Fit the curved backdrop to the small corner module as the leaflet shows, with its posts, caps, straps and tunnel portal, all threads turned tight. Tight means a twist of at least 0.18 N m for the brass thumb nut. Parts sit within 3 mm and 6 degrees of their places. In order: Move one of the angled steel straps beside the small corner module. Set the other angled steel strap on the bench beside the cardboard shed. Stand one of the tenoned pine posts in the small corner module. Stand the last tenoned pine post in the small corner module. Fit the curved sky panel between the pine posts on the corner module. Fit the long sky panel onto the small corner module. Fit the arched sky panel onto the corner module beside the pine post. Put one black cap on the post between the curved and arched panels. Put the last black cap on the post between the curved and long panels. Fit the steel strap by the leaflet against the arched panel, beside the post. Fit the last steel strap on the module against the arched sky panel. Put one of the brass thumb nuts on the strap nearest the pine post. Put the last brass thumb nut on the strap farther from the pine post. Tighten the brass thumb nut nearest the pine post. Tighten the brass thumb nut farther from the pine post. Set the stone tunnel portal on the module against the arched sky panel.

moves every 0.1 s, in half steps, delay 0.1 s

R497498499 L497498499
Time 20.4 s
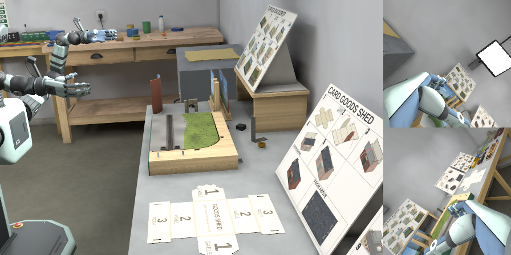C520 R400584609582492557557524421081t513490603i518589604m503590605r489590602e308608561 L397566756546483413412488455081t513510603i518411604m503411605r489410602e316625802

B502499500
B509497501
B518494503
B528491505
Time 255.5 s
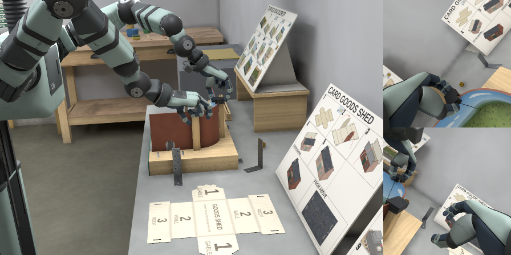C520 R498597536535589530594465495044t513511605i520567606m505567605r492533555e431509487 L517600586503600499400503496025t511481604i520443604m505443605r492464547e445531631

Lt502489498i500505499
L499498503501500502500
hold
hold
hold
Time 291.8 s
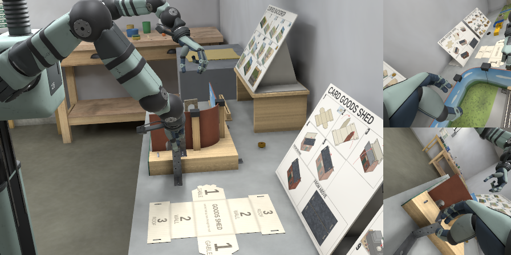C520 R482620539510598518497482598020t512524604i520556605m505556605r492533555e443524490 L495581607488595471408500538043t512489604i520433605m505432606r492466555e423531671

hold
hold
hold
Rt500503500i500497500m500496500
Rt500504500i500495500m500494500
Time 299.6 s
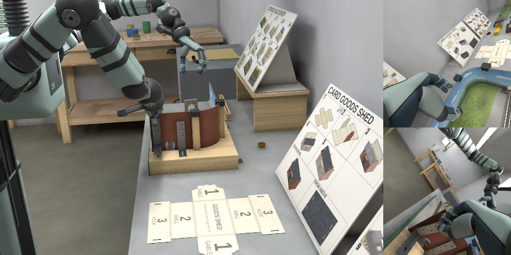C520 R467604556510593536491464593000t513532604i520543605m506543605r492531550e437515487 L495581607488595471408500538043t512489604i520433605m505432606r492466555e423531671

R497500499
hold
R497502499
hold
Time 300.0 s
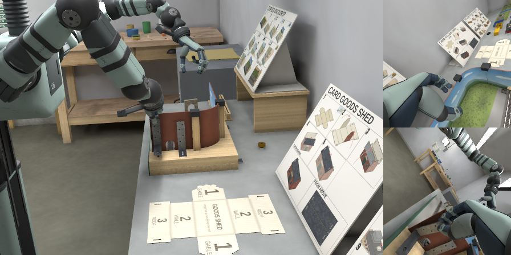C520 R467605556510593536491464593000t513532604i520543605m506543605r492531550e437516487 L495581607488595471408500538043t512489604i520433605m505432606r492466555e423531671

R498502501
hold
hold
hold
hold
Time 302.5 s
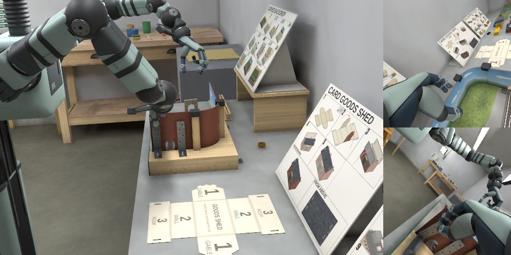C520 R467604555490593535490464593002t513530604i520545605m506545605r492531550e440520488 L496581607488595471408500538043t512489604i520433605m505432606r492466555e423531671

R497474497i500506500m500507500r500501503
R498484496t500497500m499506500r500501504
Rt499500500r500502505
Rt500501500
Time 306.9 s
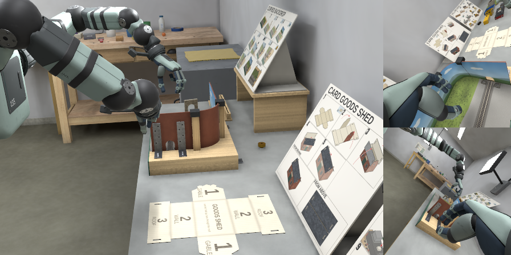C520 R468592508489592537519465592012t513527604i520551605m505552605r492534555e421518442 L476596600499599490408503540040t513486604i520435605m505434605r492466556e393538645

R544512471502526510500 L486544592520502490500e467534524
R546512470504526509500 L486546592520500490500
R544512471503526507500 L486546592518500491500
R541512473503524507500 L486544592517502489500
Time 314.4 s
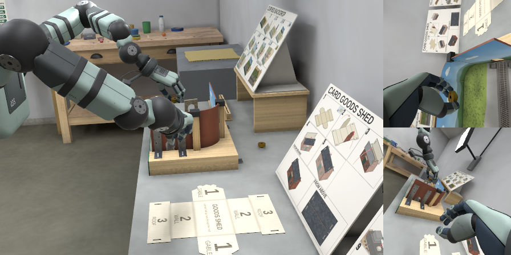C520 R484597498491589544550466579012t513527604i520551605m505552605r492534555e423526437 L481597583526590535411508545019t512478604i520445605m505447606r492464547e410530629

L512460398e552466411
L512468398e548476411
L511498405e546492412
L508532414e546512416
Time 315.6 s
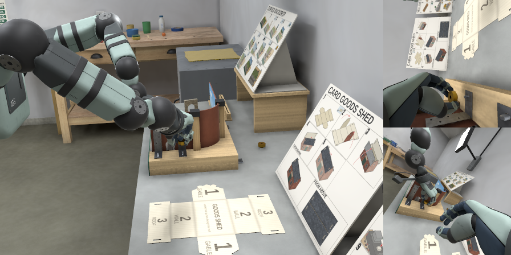C520 R484597498491589544550466579012t513527604i520551605m505552605r492534555e423526437 L485623553526590535411508545019t512478604i520445605m505447606r492464547e430541600

L499506503
L499502503
L498500501
Li500505499m500506497
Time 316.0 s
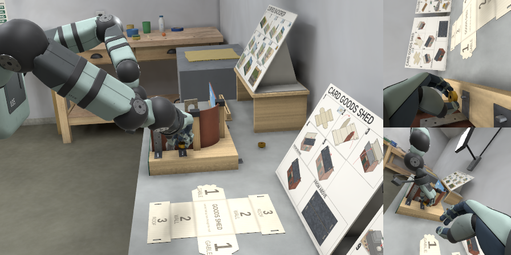C520 R484597498491589544550466579012t513527604i520551605m505552605r492534555e423526437 L485624553526590535411508545019t512478604i520445605m505447606r492464547e431541600

hold
L496498502
hold
hold
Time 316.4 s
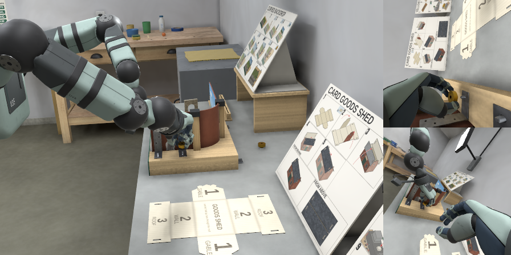C520 R484597498491589544550466579012t513527604i520551605m505552605r492534555e423526437 L485624553526590535411508545019t512478604i521445605m505447605r492464547e431541600

hold
hold
hold
L497500503
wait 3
L497504503
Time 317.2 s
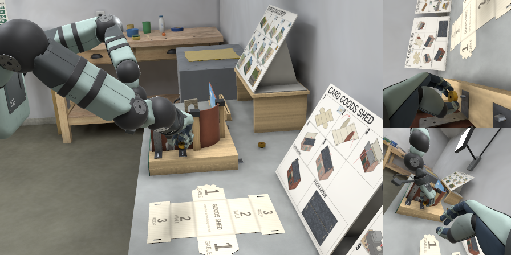C520 R484597498491589544550466579012t513527604i520551605m505552605r492534555e423526437 L485624553526590535411508545019t512478604i521445605m505447605r492464547e431541600

L498510505
L498512505
L497510503
L498504501
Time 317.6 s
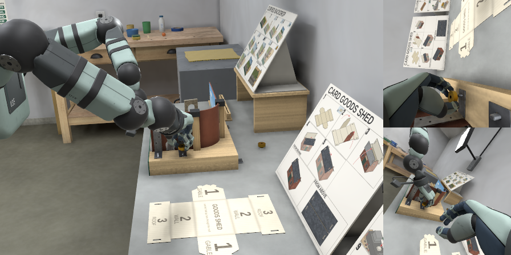C520 R484597498491589544550466579012t513527604i520551605m505552605r492534555e423526437 L485627554526590535411508545019t512478604i521445605m505447605r492464547e431543600

hold
hold
hold
hold
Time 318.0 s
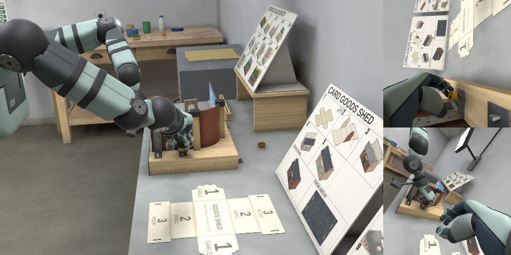C520 R484597498491589544550466579012t513527604i520551605m505552605r492534555e423526437 L485627554526590535411508545019t512478604i520445605m505447605r492464547e431543600

hold
L497500499
hold
hold
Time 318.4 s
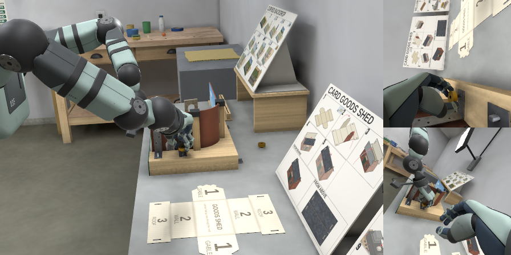C520 R484597498491589544550466579012t513527604i520551605m505552605r492534555e423526437 L485627553526590535411508545019t512478604i520445605m505447605r492464547e431543600

hold
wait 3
L498502501t502488497m499506498
L498504501
L498506501
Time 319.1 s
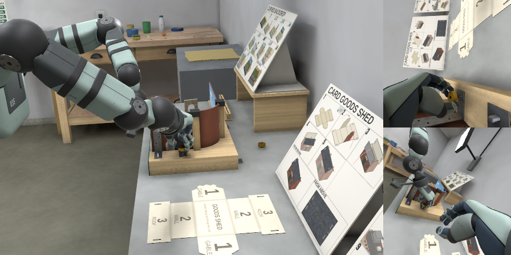C520 R484597498491589544550466579012t513527604i520551605m505552605r492534555e423526437 L485627553526590535411508545019t512478604i520445605m505446605r492464547e431543600

L498506501
L496506502
L496506502
hold
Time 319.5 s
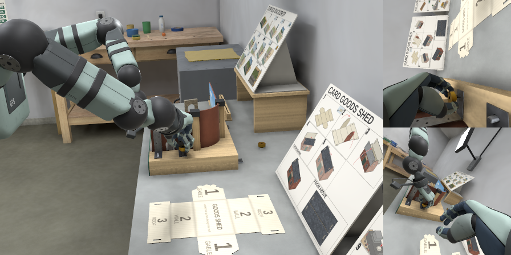C520 R484597498491589544550466579012t513527604i520551605m505552605r492534555e423526437 L485628553526590535411508545019t511477604i520445605m504446605r492464547e431544600

hold
hold
hold
L498498501
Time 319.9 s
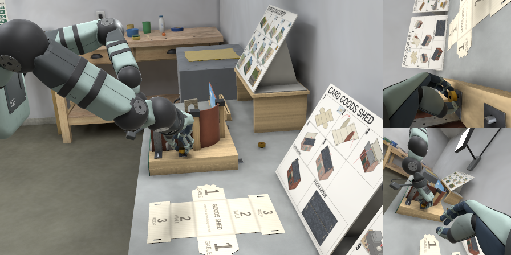C520 R484597498491589544550466579012t513527604i520551605m505552605r492534555e423526437 L485628553526590535411508545019t513477604i521445605m504447605r492464547e431544600

hold
hold
hold
hold
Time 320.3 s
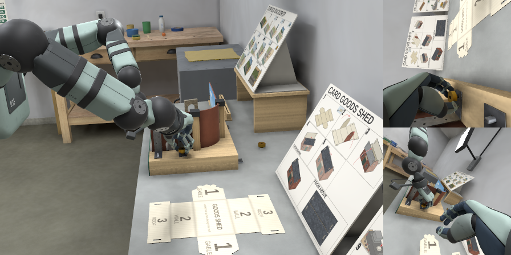C520 R484597498491589544550466579012t513527604i520551605m505552605r492534555e423526437 L485628553526590535411508545019t513477604i521445605m504447605r492464547e431544599

L498498501
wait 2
L498500501
hold
L498502501
L498502501
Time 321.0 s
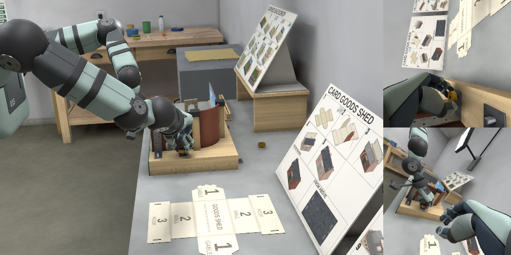C520 R484597498491589544550466579012t513527604i520551605m505552605r492534555e423526437 L485629553526590535411508545019t513478604i521445605m504447605r492464547e431544599

hold
L498500501
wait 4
L498502501
hold
hold
hold
Lt500494499i499503499m500503499
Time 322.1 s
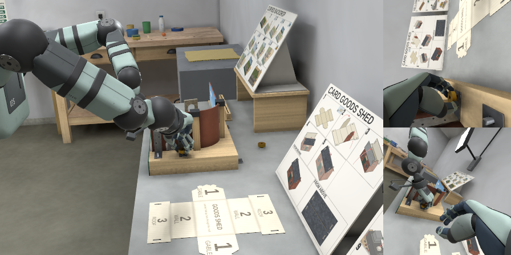C520 R484597498491589544550466579012t513527604i520551605m505552605r492534555e423526437 L485629553526590535411508545021t512479605i521444606m504446606r492464547e431544599

L499500503t500499500i500500501m500501500
Lt500501500i500499500m500499500
Li500499500
Lt500501500i500499500m500499500
Li500498500m500498500
Lt500504500i500495500m500495500
Lt501509500i500492500m500490500r500501504
Lt501508500m501491500r500501505
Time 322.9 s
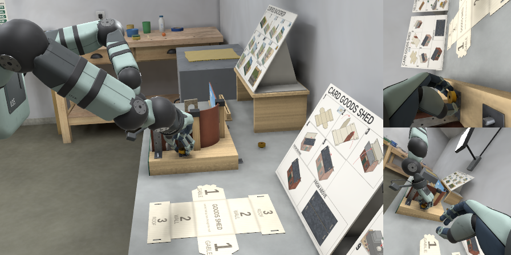C520 R484597498491589544550466579012t513527604i520551605m505552605r492534555e423526437 L485629553526590535411508545027t512481605i521441606m504443606r492464547e431544599

Lt501504500r500500506
Li499498500r500501505
Lr500501504
hold
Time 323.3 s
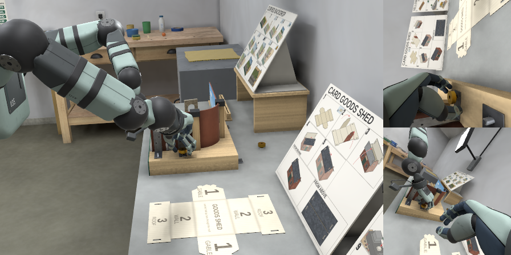C520 R484597498491589544550466579012t513527604i520551605m505552605r492534555e423526437 L485629553526590535411508545039t513487605i520435606m505435606r492465553e431544599

hold
L498490501r500500501
L498478501e498496505
L496476502
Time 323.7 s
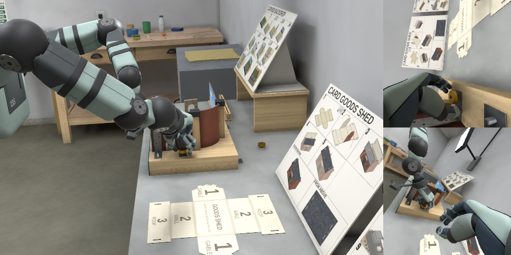C520 R484597498491589544550466579012t513527604i520551605m505552605r492534555e423526437 L485627553526590535411508545039t513487605i520435606m505435606r492466555e431544600

hold
hold
L498498501
hold
R496486502 L498486501
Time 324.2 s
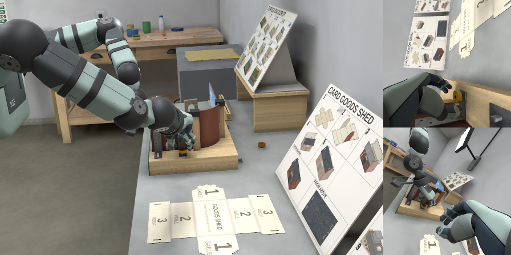C520 R484597498491589544550466579012t513527604i520551605m505552605r492534555e423526437 L485626553526590535411508545039t513487605i520435606m505435606r492466556e431543600

R497460503 L496468502
R496444502 L496446502
R496442502 L496428502
R496456502 L496416502
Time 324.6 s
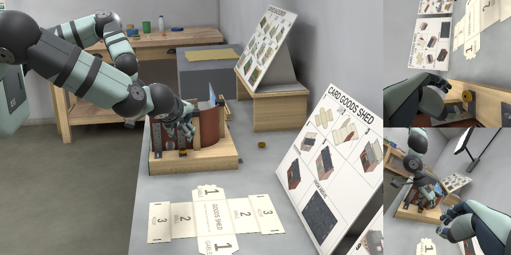C520 R484587498491589544550466579012t513527604i520551605m505552605r492534555e420521437 L485615553526590534411508545039t513487605i520435606m505435606r492466556e429536601

R498478501 L498410501e482456509
L498412501
L499418503
L499430503
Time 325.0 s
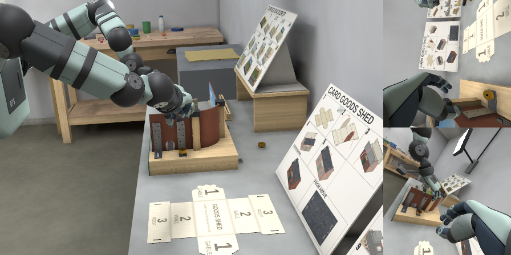C520 R484584498491589544550466579012t513527604i520551605m505552605r492534555e419520437 L486596553526590534411508545039t513487605i520435606m505435606r492466556e424525603

L496444502
L496464502
hold
hold
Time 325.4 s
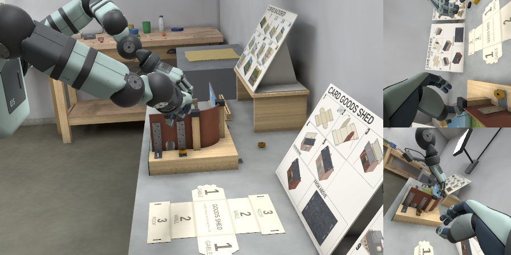C520 R484584498491589544550466579012t513527604i520551605m505552605r492534555e419520437 L485588553526590534411508545039t513487605i520435606m505435606r492466556e422521603

L498500501
hold
hold
hold
R495498504
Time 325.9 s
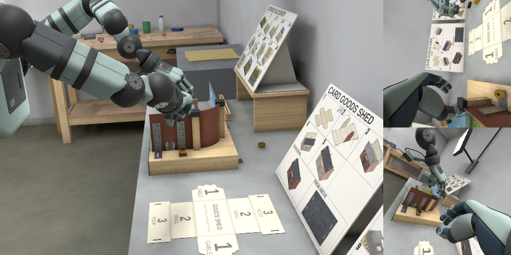C520 R484584498491589544550466579012t513527604i520551605m505552605r492534555e419520437 L485588553526590535411508545039t513487605i520435606m505435606r492466556e422521602

hold
hold
hold
B503502502
B510508509
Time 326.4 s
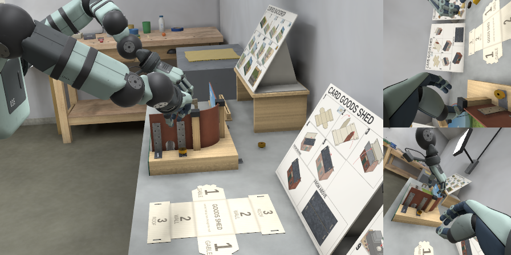C520 R484584498491589544550466579012t513527604i520551605m505552605r492534555e419519437 L486588553526590535411508545039t513487605i520435606m505435606r492466556e422521603

B520518519
B530527528
B537534534
B542538539
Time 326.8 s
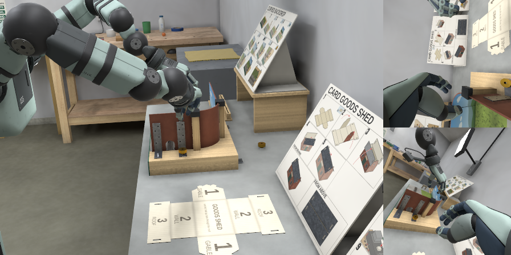C520 R495584516489589544545465582012t513527604i520551605m505552605r492534555e438520456 L493588571524590537408508539039t513487605i520435606m505435606r492466556e427521621

B544540541
B543539541
B539536537
B534531533
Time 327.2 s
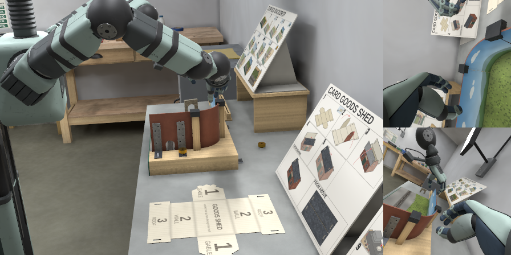C520 R513585555483589541534466588012t513527604i520551605m505552605r492534555e463519486 L504588609519590539404508528039t513487605i520435606m505435606r492466556e432521648

B526524525
B518516517
B508506507
R495498489502500499500
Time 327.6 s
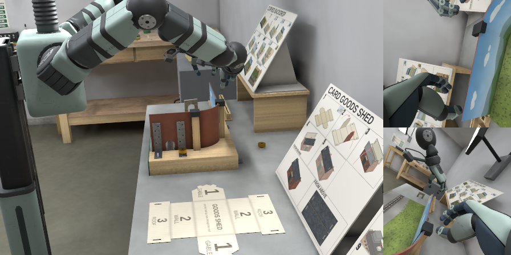C520 R521584578480590540528466590012t513527604i520551605m505552605r492534555e473519500 L508588631516590539403508521039t513487605i520435606m505435606r492466556e433521661

hold
hold
R500500506
hold
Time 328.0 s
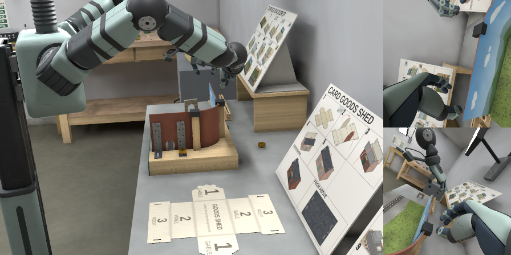C520 R520584574481589541528465589012t513527604i520551605m505552605r492534555e473520500 L507587628516590540403508521039t513487605i520435606m505435606r492466556e434521660

hold
hold
hold
hold
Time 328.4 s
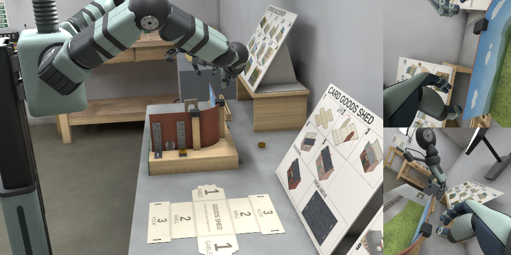C520 R520584576480589540528466590012t513527604i520551605m505552605r492534555e473520500 L508588629516590540403508521039t513487605i520435606m505435606r492466556e434521661

R511520506494502496500t500498500i500502500m500502500 L494478500493504499500
R528544515490504491500t500495500i500506500m500505500 L487460505484510498500
R540564523485504489500t500491500i500509500m500508500 L468458511476516499500
R547574526481506486500t500489500i500511500m500511500 L444468512471518499500
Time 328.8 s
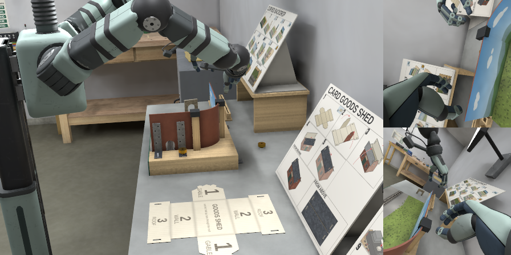C520 R525591577485592536529469591018t513524604i520555605m505555605r492534555e477523506 L506582629519593532404511525039t513487605i520435606m505435606r492466556e426520669

R552580526481506484500t500490500i500509500m500510500 L422484510471520499500
R555584523480506482500 L406496508470522501500
R555584523480506482500 L402504508470522501500e405558580
R555584523480504482500 L404506507470522501500
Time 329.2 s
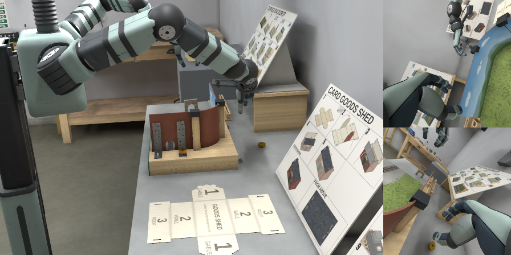C520 R538610582497598522530480593039t513514604i520565605m505565605r492534555e483534520 L489580630522597507409518537039t513487605i520435606m505435606r492466556e406528687

R552582522482502482500 L406510508471522503500
R547578520482504483500 L412514508472522505500
R531566513487504488500 L422524506470524506500
R515550505 L437534504473524507500
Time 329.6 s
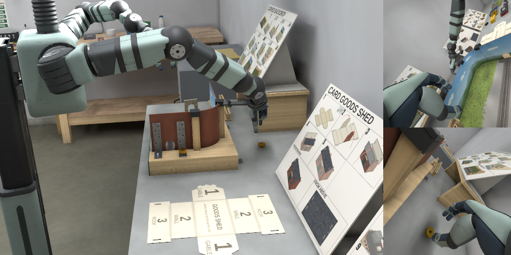C520 R549626586508599509530489595040t513513604i520565605m505566605r492534555e486546530 L471582631521597485415525545039t513487605i520435606m505435606r492466556e389539695

R506528500498500496500 L456548503474522506500
L473556502475522508500
L488552503481518506500
L496544500486514503500
